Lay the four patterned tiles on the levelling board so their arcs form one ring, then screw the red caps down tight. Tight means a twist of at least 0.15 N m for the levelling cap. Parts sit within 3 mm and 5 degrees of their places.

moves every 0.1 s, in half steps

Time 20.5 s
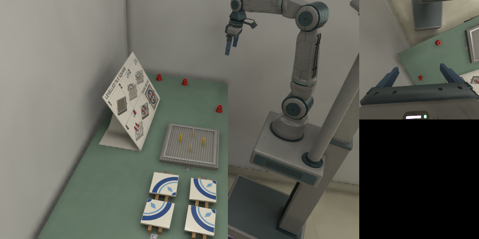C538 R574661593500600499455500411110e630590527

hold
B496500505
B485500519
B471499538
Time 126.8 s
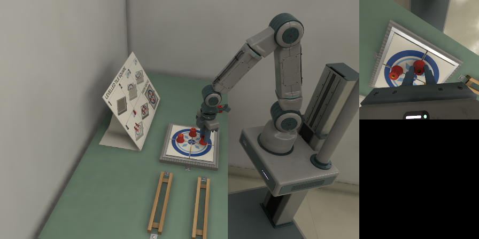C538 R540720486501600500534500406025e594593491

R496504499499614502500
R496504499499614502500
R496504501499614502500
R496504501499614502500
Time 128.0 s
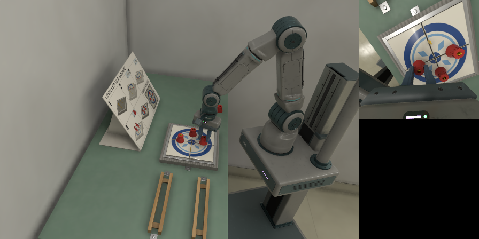C538 R539720486501600500417501555025e594593483

R497504501500614500500
R497504501499614502500e501502492
R499504502499610502500
R499504502500590500500
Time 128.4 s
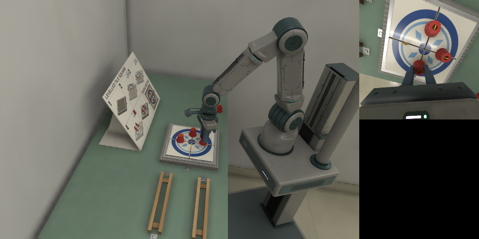C538 R539720486500600500482500598025e594593481

R499502502500564500500e498502480
R499504502500550500500e498506461
R500504500500548500500e497512438
R500504500500544500500e498516428
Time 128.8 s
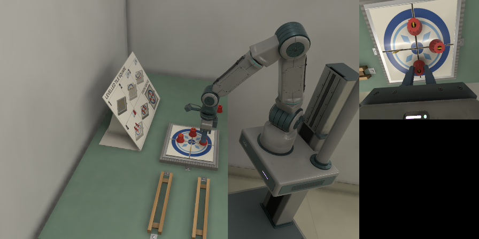C538 R539720486500600500519500598025e594594473

R500502500500528500500
hold
hold
R498502499500454500513e496502492
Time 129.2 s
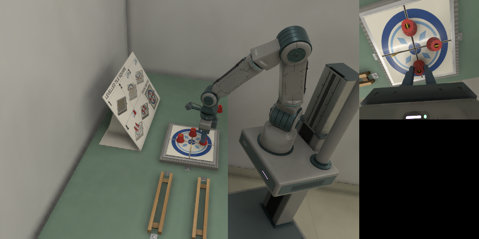C538 R539720486500600500524500597025e594596468

R500502500500408500500
R500502500500390500500
R499500502500388500500
R498500499500388500500
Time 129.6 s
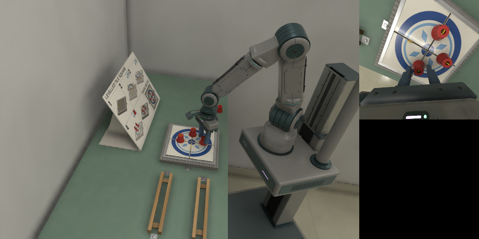C538 R539721486500600500446500584038e594595472

R500500500502390501500
R500500500500390500500
R502500501500390500500
R500500500500390500500
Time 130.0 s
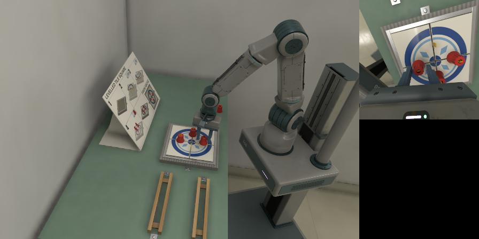C538 R539721486500600500402500518038e594594477

R500500500500388500500
R500500500500388500500
R500500500500390500500
R500500500500390500500
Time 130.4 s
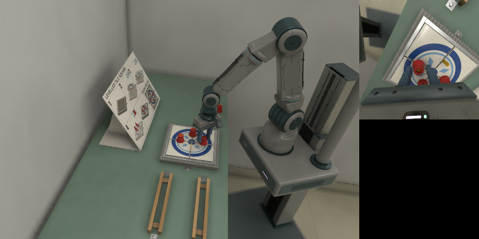C538 R539721486500600500420500440038e594593481

R500500500502390501500
R500500500502390501500
R501500498501388498500
R500500500501388498500
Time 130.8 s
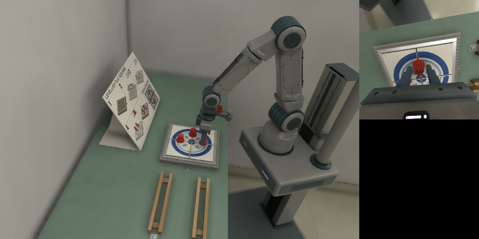C538 R539721486500600500490500400038e594593484

R500500500500390500500
R500498500500390500500
R500500500502388501500
R500500500502390501500
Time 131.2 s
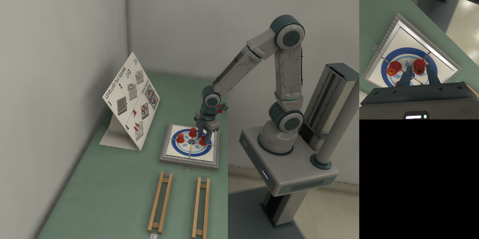C538 R539721486500600500567500425038e594593487

R502500501500390500500
R500500500501390498500
R500500500501388498500
R500500500500388500500
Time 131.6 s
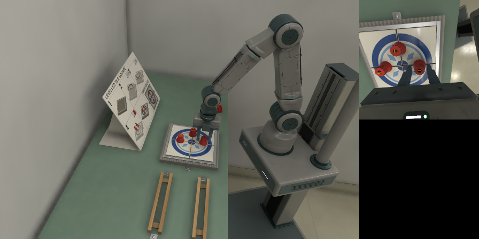C538 R539721486501600500600499498038e593593490

R500500500500390500500
R500500500500390500500
R500500500500388500500
R502500501500390500500
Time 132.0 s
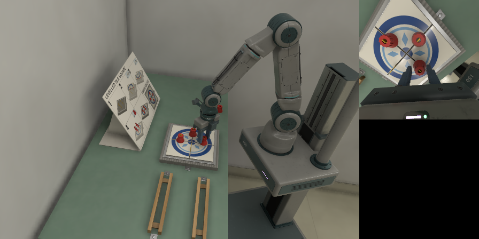C538 R539721486500600500569500572038e593593492

R500500500502390501500
R500500500500390500500
R500500500500394500500
R500500500500426500500
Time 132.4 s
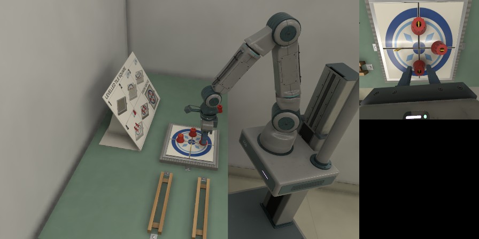C538 R539721486500600500499500600038e593593495

R500500500500468500482e500502513
R500500500500530500500
R500500500499584502500
R500500500500610500500
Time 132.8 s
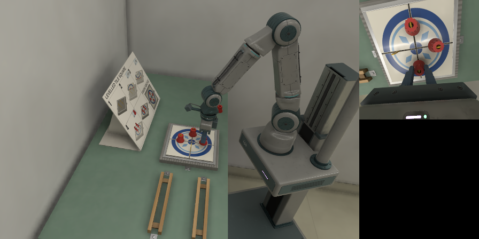C538 R539721486500600500530500595026e593593496

R500500500498614499492
R501500498499612502500
R501500498499612502500
R499500497497612501500
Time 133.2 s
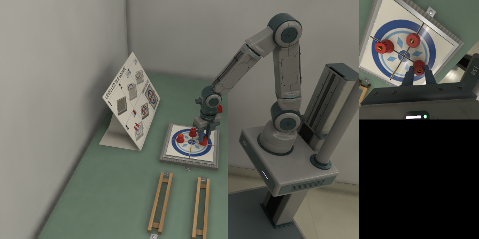C538 R539721486500600501591499541026e593593493

R499500497497612501500
R499500497497614501500
R499500497499614502500
R498500499499612502500
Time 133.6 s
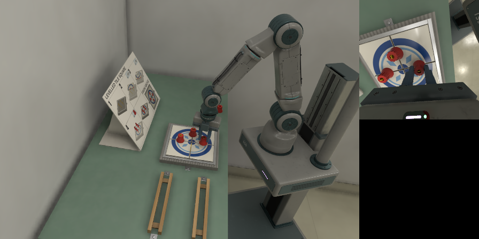C538 R539721486501600501592500460026e593593490

R496500499499612502500
R496500499499612502500
R496500499499612502500
R496500499499614502500
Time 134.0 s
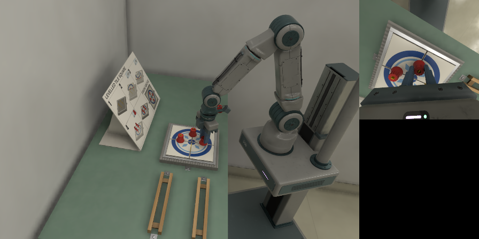C538 R539721486501600500532500405026e593593488

R496500499499614502500
R496500499499612502500
R496500501499612502500
R496500501501612503500
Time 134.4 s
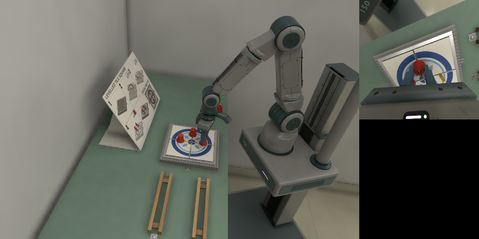C538 R539721486501600500451500413026e593593485

R496500501501612503500
R496500501501612503500
R497500501499614502500
R497500501499614502500
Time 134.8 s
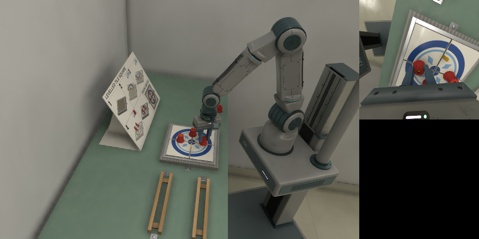C538 R539721486501600500402501478026e593593482

R497500501501612503500
R497500501501612503500
R497500501500612500500
R497500501500612500500
